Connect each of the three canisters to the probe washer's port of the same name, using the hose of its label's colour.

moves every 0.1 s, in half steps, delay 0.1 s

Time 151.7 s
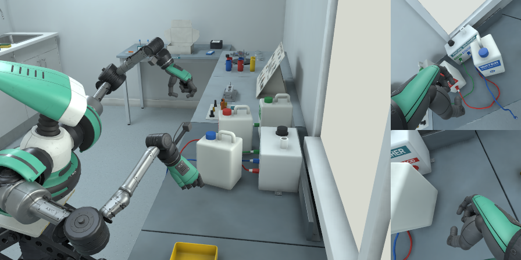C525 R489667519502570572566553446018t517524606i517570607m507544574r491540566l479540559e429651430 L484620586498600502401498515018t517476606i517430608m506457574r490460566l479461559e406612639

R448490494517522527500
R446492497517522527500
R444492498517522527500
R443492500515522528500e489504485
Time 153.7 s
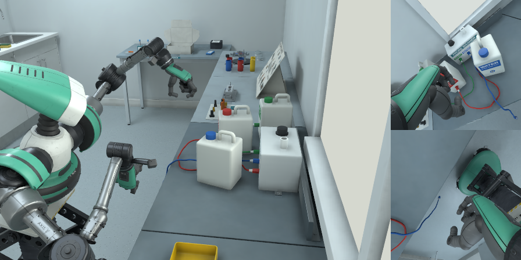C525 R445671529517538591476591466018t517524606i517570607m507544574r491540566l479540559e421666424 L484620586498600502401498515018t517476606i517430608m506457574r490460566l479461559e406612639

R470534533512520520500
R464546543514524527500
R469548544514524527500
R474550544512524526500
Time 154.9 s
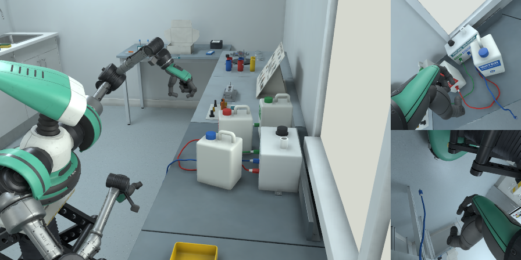C525 R436704554545530584426565516018t517524606i517570607m507544574r491540566l479540559e407692435 L484620586498600502401498515018t517476606i517430608m506457574r490460566l479461559e406612639

R504572527514524524500
R506572524515526526500
R508574522514526527500
R510574519512524526500
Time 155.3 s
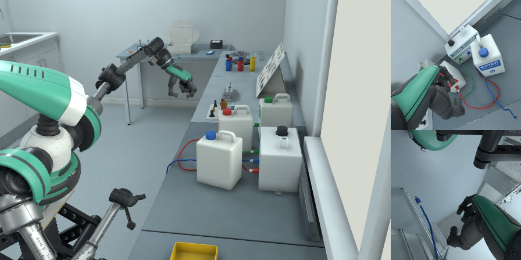C525 R437719559554532578420548536018t517524606i517570607m507544574r491540566l479540559e399700439 L484620586498600502401498515018t517476606i517430608m506457574r490460566l479461559e406612639

R513576516512524526500
R514574514512524526500e472524518
R515576513512524526500e475522521
R517576514514526524500e474520525
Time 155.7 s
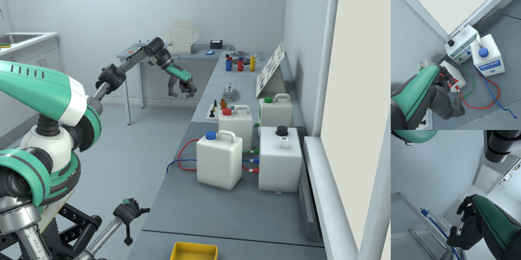C525 R441737562561537570421526555018t517524606i517570607m507544574r491540566l479540559e392705443 L484620586498600502401498515018t517476606i517430608m506457574r490460566l479461559e406612639

R518574512514526524500
R515576513512524526500
R517576514512524526500
R517570514514524524500
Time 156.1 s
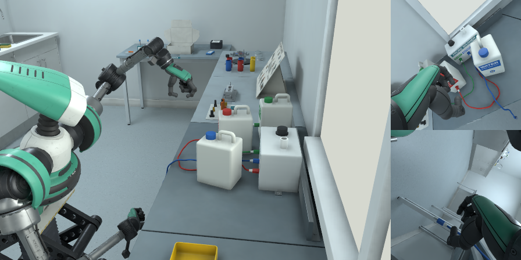C525 R446753565566542563429506570018t517524606i517570607m507544574r491540566l479540559e388709450 L484620586498600502401498515018t517476606i517430608m506457574r490460566l479461559e406612639

R515562513512522520500
R511550512510516516500
R507538511507512514500
R502522507
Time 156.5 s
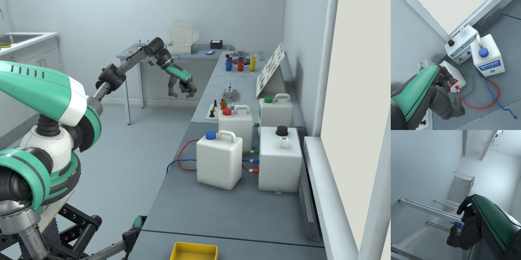C525 R448762567567545559437494577018t517524606i517570607m507544574r491540566l479540559e384711459 L484620586498600502401498515018t517476606i517430608m506457574r490460566l479461559e406612639

hold
hold
hold
hold
R509488508500502497500
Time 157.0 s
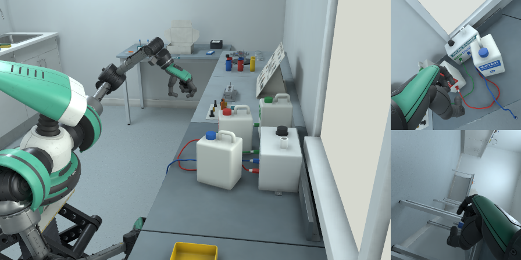C525 R448763568567546558437494578018t517524606i517570607m507544574r491540566l479540559e384712459 L484620586498600502401498515018t517476606i517430608m506457574r490460566l479461559e406612639

R518478515498504493500
R523472522496506492500
R523474522498506493500
R522480526499504494500
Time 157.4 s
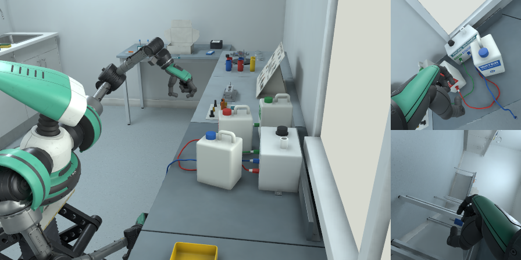C525 R453758572572543555440498580018t517524606i517570607m507544574r491540566l479540559e387711461 L484620586498600502401498515018t517476606i517430608m506457574r490460566l479461559e406612639

R520488529
R515492528
R512496523
R509498515
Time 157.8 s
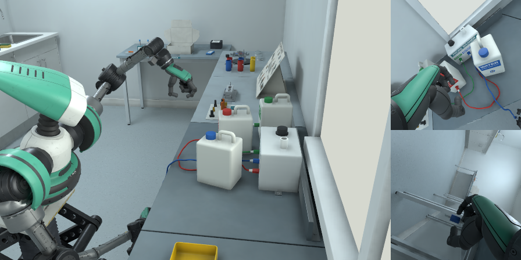C525 R456757577572543554440499580018t517524606i517570607m507544574r491540566l479540559e390710466 L484620586498600502401498515018t517476606i517430608m506457574r490460566l479461559e406612639

R505498509
R503500505
hold
hold
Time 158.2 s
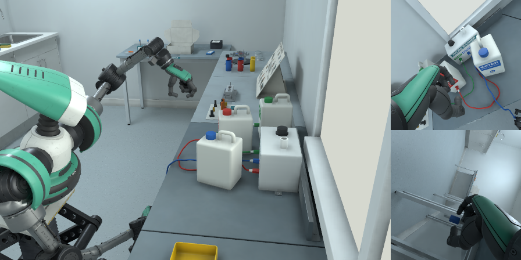C525 R457757578572543554440499580018t517524606i517570607m507544574r491540566l479540559e391710468 L484620586498600502401498515018t517476606i517430608m506457574r490460566l479461559e406612639

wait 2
R502500501t500505500i500495500
R505502504
Ri500495500
Rt501502500i501495500
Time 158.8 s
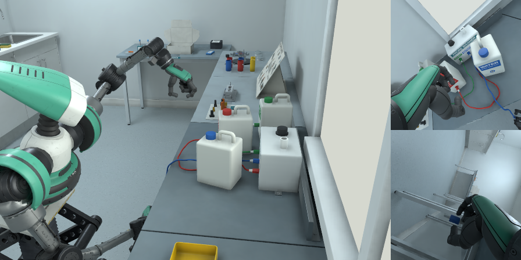C525 R457757579572543554440499580011t517528606i517565608m507544574r491540566l479540559e392710469 L484620586498600502401498515018t517476606i517430608m506457574r490460566l479461559e406612639

Ri501495500
Rt501502500i501495500
Rt500503500i500495500
Rt500504500i500495500
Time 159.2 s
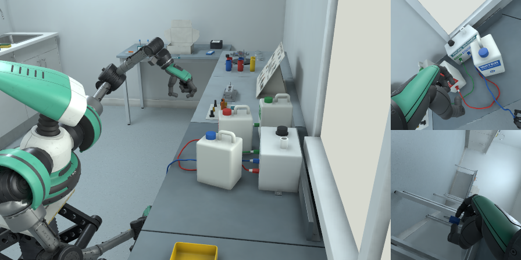C525 R457757579572543554440499580007t518530606i518560608m507544574r491540566l479540559e392710469 L484620586498600502401498515018t517476606i517430608m506457574r490460566l479461559e406612639

Rt500504498i500496498
Rt502514493i503488492m500500498r500500498l500500498
R500496500t503522486i505480485m500500497r500500497
R500490500t503524484i505479484m500500497l501500497
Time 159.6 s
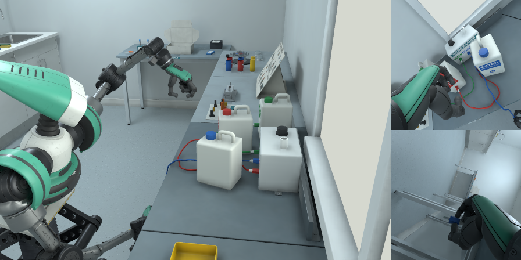C525 R457757579572543554440499580004t518532607i520558606m507544573r491540565l479540558e392710469 L484620586498600502401498515018t517476606i517430608m506457574r490460566l479461559e406612639

R500482500t503526483i503478486m500500497r500500497
R500474500t502522486i504481489m500500497r500500497l501501498
R502468501t501518490i503484492m500500497l500500498
R502468501t501513492i503487493m500500497r499500497l500500498
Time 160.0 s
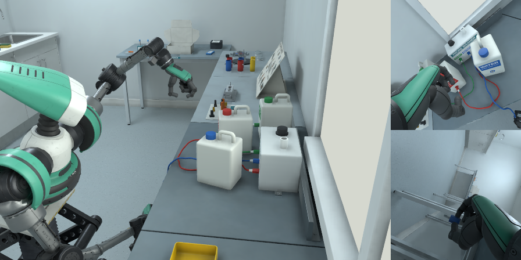C525 R457753579572543554440499580003t518533607i518558607m507544569r491540561l479540555e393709467 L484620586498600502401498515018t517476606i517430608m506457574r490460566l479461559e406612639

R500480500t501511493i502489494m500500497l500500498
R498492499m500500497r500501497l500501498
hold
Rm500501498r500501498l500501498
